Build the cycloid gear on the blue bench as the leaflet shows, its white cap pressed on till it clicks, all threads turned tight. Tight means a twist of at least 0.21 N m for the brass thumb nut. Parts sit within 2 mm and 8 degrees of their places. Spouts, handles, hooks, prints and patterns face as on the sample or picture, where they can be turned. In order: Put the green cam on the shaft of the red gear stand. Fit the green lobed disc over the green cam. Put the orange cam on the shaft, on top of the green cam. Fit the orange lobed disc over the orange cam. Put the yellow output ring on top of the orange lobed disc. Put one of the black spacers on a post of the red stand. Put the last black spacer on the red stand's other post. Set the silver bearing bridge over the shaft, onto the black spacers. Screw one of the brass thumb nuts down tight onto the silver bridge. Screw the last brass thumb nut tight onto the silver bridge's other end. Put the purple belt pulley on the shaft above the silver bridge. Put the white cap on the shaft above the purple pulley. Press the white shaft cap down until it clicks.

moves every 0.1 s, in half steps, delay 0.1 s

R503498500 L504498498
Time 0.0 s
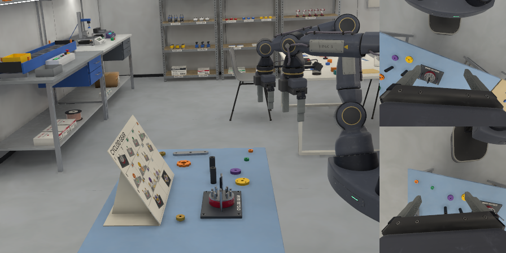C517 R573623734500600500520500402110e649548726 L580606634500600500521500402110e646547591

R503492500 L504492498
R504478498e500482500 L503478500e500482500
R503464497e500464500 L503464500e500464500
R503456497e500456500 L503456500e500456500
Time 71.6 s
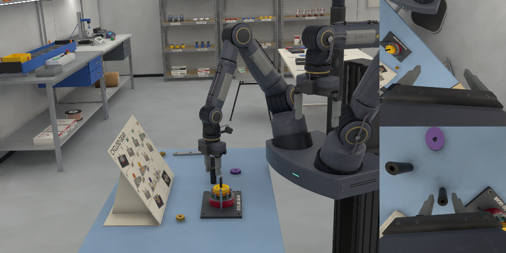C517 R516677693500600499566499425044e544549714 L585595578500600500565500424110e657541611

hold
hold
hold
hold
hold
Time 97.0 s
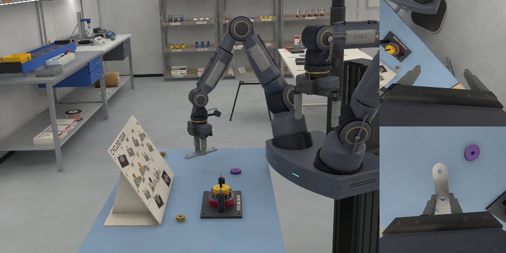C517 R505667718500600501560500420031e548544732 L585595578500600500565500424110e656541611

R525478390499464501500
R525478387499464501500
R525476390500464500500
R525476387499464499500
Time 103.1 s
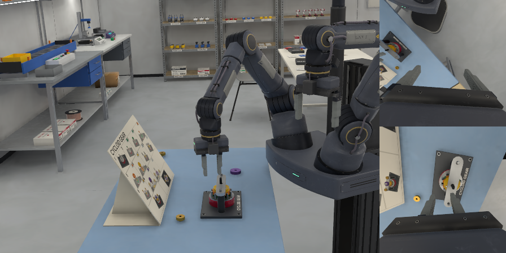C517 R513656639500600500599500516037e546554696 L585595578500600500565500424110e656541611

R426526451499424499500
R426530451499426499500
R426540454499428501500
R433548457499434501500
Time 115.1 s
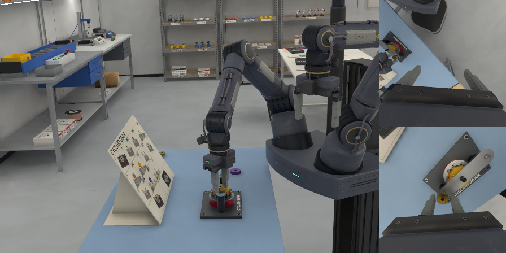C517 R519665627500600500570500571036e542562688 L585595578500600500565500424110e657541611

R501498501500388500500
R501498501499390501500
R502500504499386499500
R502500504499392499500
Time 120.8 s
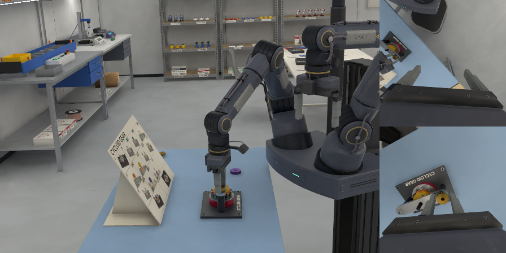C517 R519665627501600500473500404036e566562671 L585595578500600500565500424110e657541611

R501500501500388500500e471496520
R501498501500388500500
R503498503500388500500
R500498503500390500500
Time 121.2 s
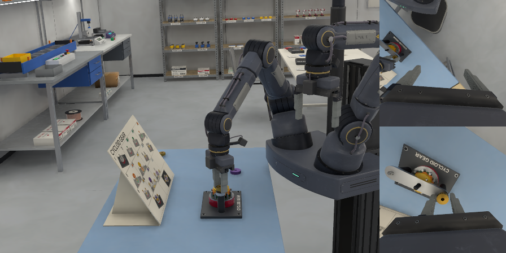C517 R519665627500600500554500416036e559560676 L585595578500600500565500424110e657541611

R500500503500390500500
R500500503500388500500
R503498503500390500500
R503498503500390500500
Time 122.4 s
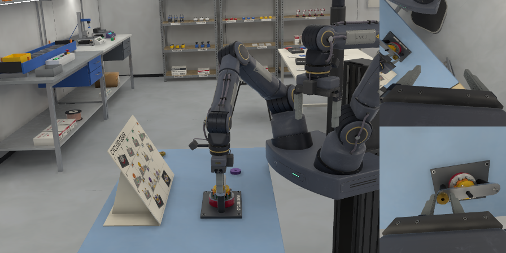C517 R519665627499600500504500600036e538564690 L585595578500600500565500424110e657541611

R502500504500390500500
R500498503499412499500
R500498503500438500482
R501498501500466500500
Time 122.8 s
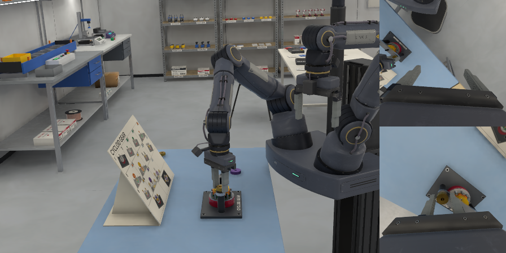C517 R519665627500600500441500581036e532568694 L585595578500600500565500424110e657541611

hold
hold
R500500503500500500500
hold
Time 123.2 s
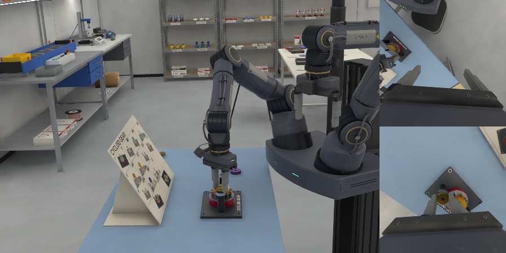C517 R519665627500600500429500571028e531569695 L585595578500600500565500424110e657541611

R500500503500504500500
R500500503500524500500
R500500503500548500500
R502500504500578500500
R502500504500600500500e529482480
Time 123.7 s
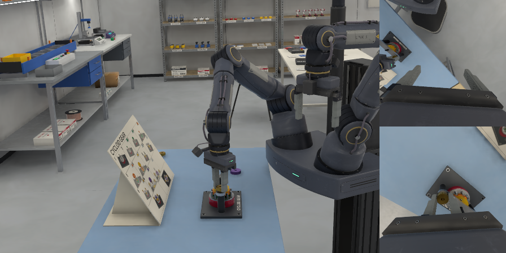C517 R519665627500600500444500583028e532568694 L585595578500600500565500424110e657541611

R502500504500612500500
R502500504500614500500
R500500503500612500500
R500500503500612500500
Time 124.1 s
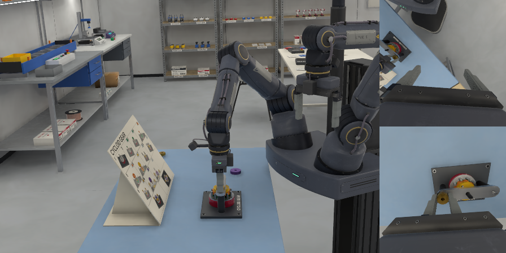C517 R519665627500600500509500600028e538564690 L585596578500600500565500424110e657541611

R500500503500614500500
R500500503500612500500
R502500504501612501500
R502500504501612501500
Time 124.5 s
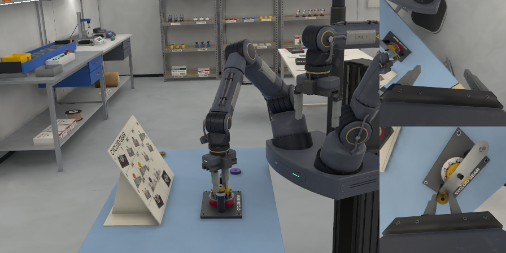C517 R519665627500600500586500551028e545562686 L585595578500600500565500424110e657541611

R500500503500612500500
R500500503500614500500e537498472
R500500503500614500500
R500500503500612500500
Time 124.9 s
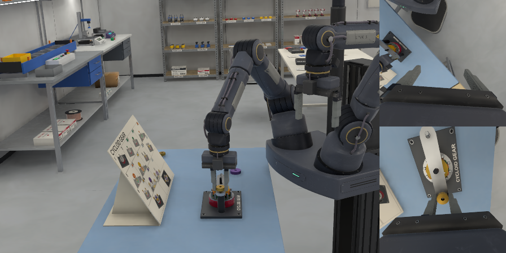C517 R519665627500600500595500469028e552560681 L585595578500600500565500424110e657541611

R500500503500610500500
R500500503500612500500
R500500503500612500500
R500500503500612500500
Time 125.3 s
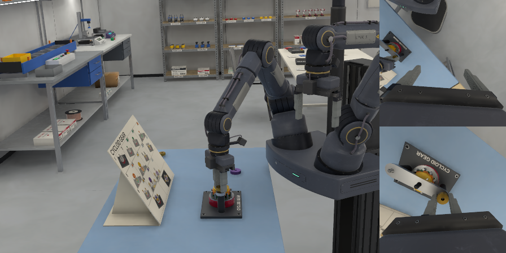C517 R519665627500600500540500408028e559560676 L585595578500600500565500424110e656541611

R500500503500614500500
R500500503500612500500
R500500503501614501500e540516469
R500500503501614501500
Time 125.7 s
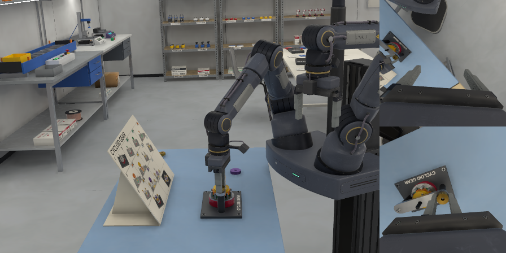C517 R519665627501600499459500409028e566562671 L585595578500600500565500424110e656541611

R500500503500612500500
R500500503500608500500
R500500503500590500500
R500500503500566500500
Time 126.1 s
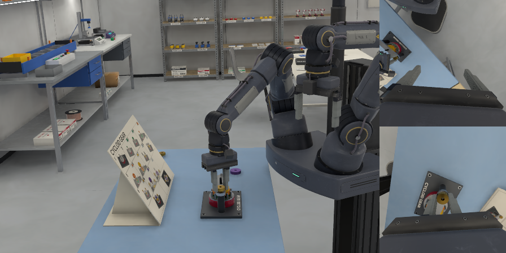C517 R519665627500600499405500469028e573565666 L585595578500600500565500424110e656541611

R500500503500534500500
hold
hold
R500500503500500500510
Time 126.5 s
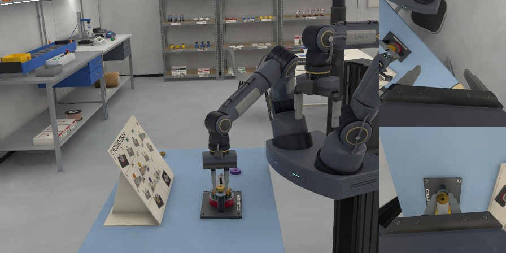C517 R519665627500600499400500500028e576567664 L585595578500600500565500424110e656541611

R500500503500500500508
hold
hold
hold
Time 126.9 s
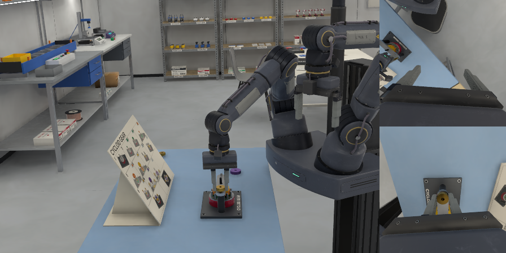C517 R519665627500600499400500501028e576567664 L585595578500600500565500424110e656541611

hold
R503498503500494500500
R503498503500476500500
R501498501500452500500
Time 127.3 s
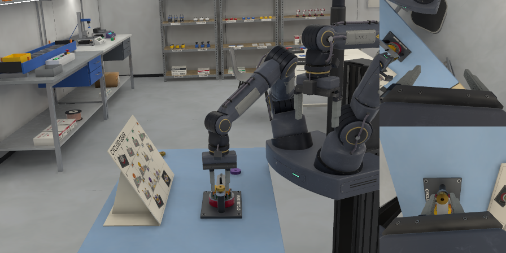C517 R519666627500600500400500499036e576567664 L585595578500600500565500424110e656541611

R500498503500422500500e484490512
R500498503500400500500
R503500503500392500500
R500498503500386500500
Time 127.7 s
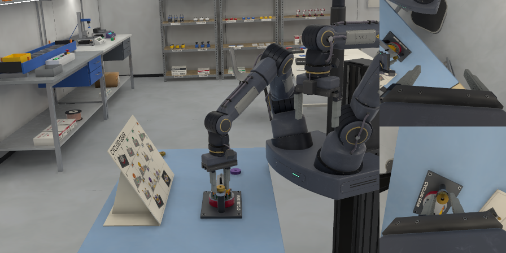C517 R519666627500600500410500457036e572564667 L585595578500600500565500424110e657541611

R500498503500386500500
R501498501500388500500
R501498501500388500500
R500498503499388499500
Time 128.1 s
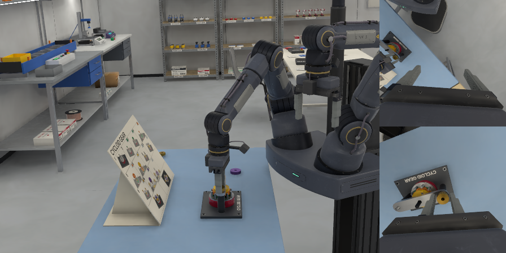C517 R519666627500600500482500402036e564561672 L585595578500600500565500424110e657541611

R502498504499388499500
R502498504500388500500
R501500501500390500500e474500517
R501500501500386500500
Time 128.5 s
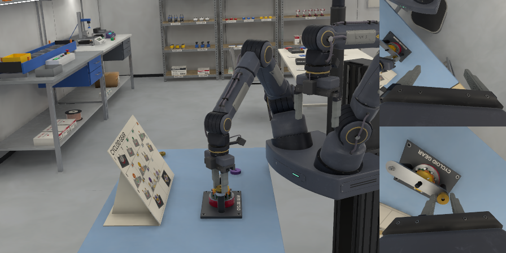C517 R519666627500600500562500421036e556560678 L585595578500600500565500424110e657541611

R501498501500386500500
R502498504500388500500
R502498504500388500500
R500498503500388500500
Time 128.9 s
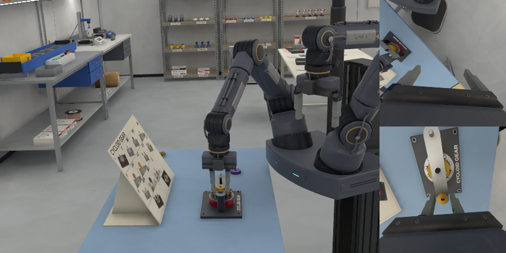C517 R519666627500600501600500495036e550561682 L585595578500600500565500424110e657541611

R500498503500388500500
R500500503499388499500
R501500501499388499500
R501498501500388500500
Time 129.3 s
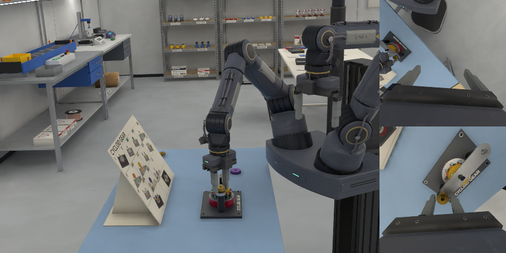C517 R519666627500600501577500564036e542562687 L585595578500600500565500424110e657541611

R501498501499388501500
R500500503499388501500
R502500504500388500500e478514515
R503498503500392500500
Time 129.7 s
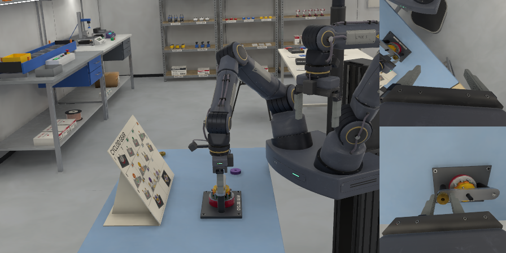C517 R519666627499600500493500600036e536565692 L585595578500600500565500424110e657541611

R501498501500412500500
R500500503500436500482
R500500503499468499500
R503498503500490500500
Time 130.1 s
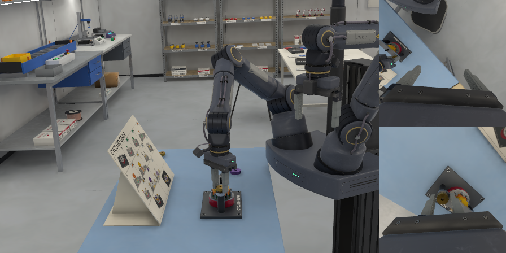C517 R519666627499600500433500574036e532568694 L585595578500600500565500424110e657541611

R503498503500498500500
hold
hold
R500498503500504500500
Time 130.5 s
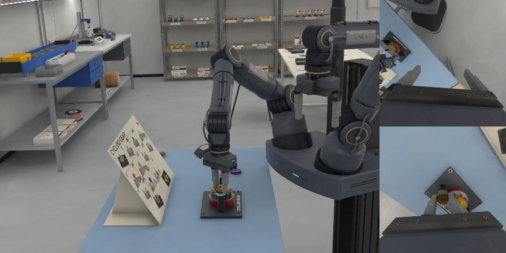C517 R519666627500600500429500571028e532568694 L585595578500600500565500424110e657541611

R500498503500524500500
R500498503500550500500
R500498503500578500500
R500498503500602500500
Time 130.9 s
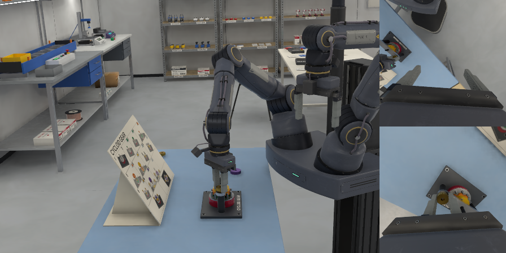C517 R519666627500600500450500586028e533568694 L585595578500600500565500424110e657541611

R500498503500610500500
R500498503500614500500
R500498503501612501500
R500498503501612501500
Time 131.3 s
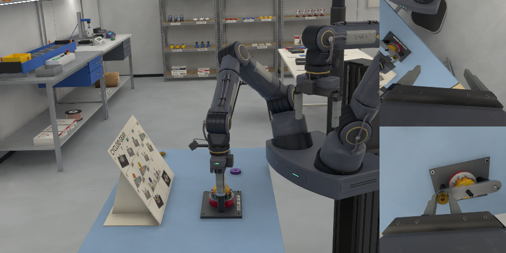C517 R519666627500600500529500596028e538564690 L585595578500600500565500424110e657541611

R500498503500614500500
R502498504500614500500
R502498504500612500500e537490474
R502498504501610501500
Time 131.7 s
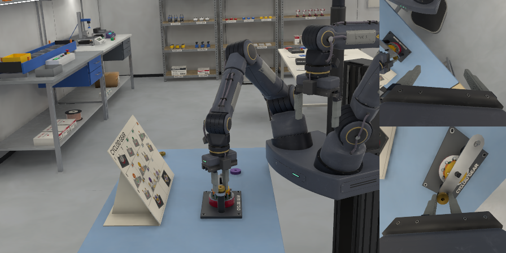C517 R519666627500600500591500541028e544562686 L585595578500600500565500424110e657541611

R502498504501610501500
R502498504500614500500
R502498504500612500500
R500498503500612500500
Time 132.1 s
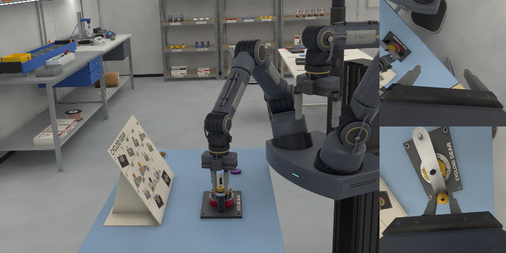C517 R519666627500600500591500459028e552560681 L585595578500600500565500424110e657541611

R500498503500614500500
R500498503500612500500
R500498503500610500500
R500498503500610500500
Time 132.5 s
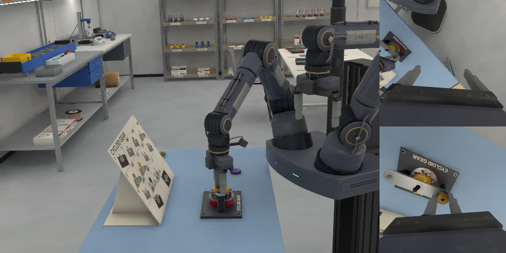C517 R519666627500600500539500408028e559560676 L585595578500600500565500424110e657541611

R500498503500612500500
R500498503500612500500e540512469
R500498503501614501500
R500498503501612501500
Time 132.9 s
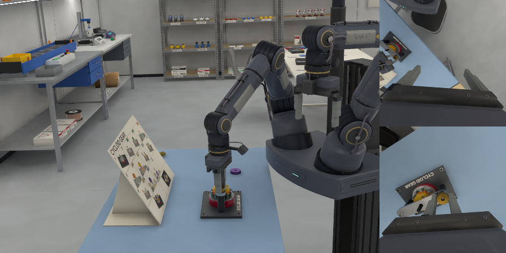C517 R519666627501600499449500414028e566562671 L585595578500600500565500424110e657541611

R500498503500612500500
R500498503500610500500
R500498503500590500500
R500498503500566500500
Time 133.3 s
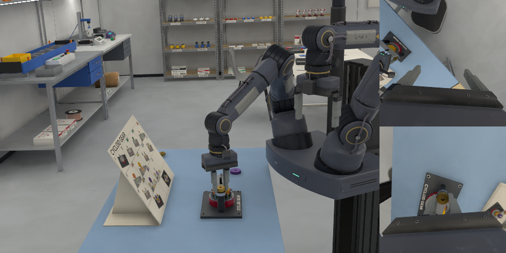C517 R519666627500600500402500478028e574565665 L585595578500600500565500424110e657541611

R500498503500534500500
R500498503500512500500
hold
hold
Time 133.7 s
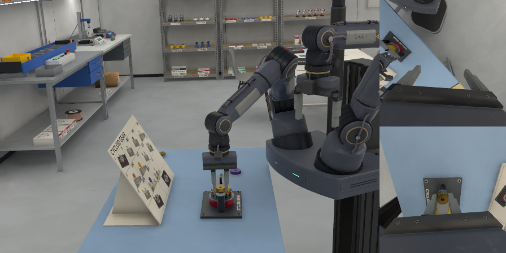C517 R519666627500600500400500501028e576567663 L585595578500600500565500424110e656541611

R500498503500498500510
R500498503500498500508
hold
hold
hold
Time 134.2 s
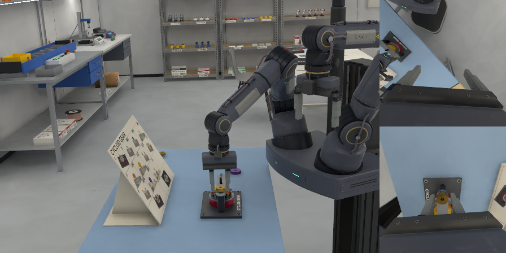C517 R519666627500600500400500500038e576567663 L585595578500600500565500424110e656541611

hold
R503500503500488500500
R503500503500466500500
R500498503500436500500
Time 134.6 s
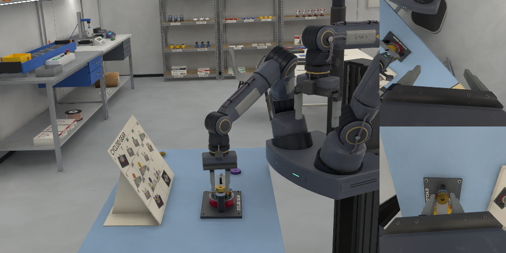C517 R519666627500600500400500497036e576567664 L585595578500600500565500424110e656541611

R500498503500410500500
R501498501500392500500
R500498503500388500500e473488521
R500498503500388500500
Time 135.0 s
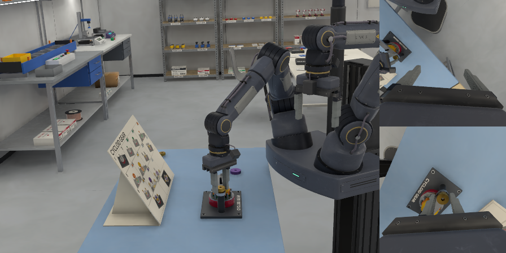C517 R519666627500600500428500431036e570564668 L585595578500600500565500424110e657541611

R503498503500388500500
R501498501499386499500
R500498503499388499500
R500498503500386500500
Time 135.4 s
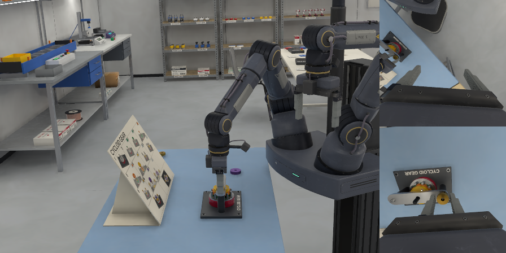C517 R519666627500600500493500400036e563561673 L585595578500600500565500424110e657541611

R503498503500388500500
R503498503500388500500
R500498503500386500500
R500498503500386500500e470502518
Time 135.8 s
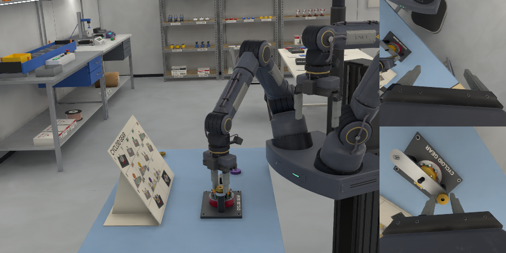C517 R519666627500600500577500436036e556560678 L585595578500600500565500424110e657541611

R500500503500388500500
R503500503500390500500
R503498503500388500500
R500498503500386500500
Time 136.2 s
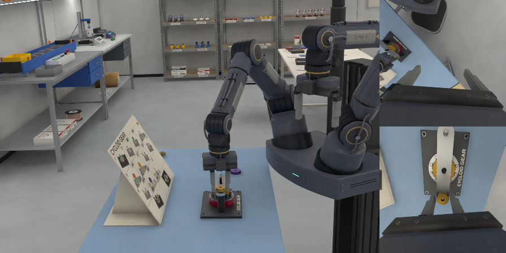C517 R519666627500600501599500516036e549561683 L585595578500600500565500424110e657541611

R500498503499390499500
R501498501499388499500
R501498501500386500500
R500500503500386500500
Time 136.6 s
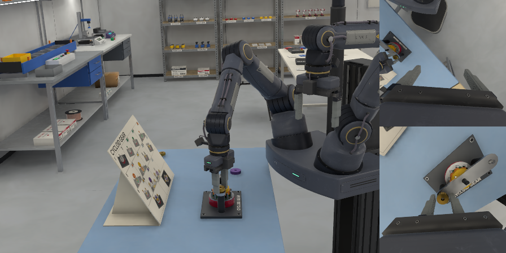C517 R519666627500600500554500584036e541563688 L585595578500600500565500424110e657541611

R501500501500388500500e477514517
R502498504500390500500
R503498503500386500500
R500498503499400499500
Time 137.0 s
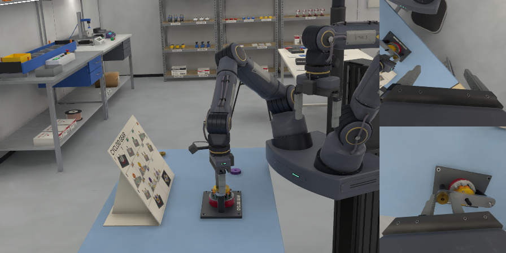C517 R519666627500600501473499596036e536566692 L585595578500600500565500424110e657541611

R500500503499422499500
R501500501499452501482
hold
R503498503500496500500
